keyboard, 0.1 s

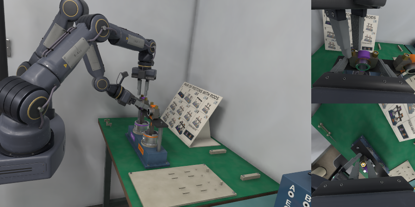R -41 242 1090, 0 100 0, 97 0 -24, 22. L -34 288 1061, 85 42 32, 36 0 -93, 91. Base. Camera 484, 3 25 97, 100 -10 0

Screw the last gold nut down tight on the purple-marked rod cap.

R> r1 z7 L> a1 z4
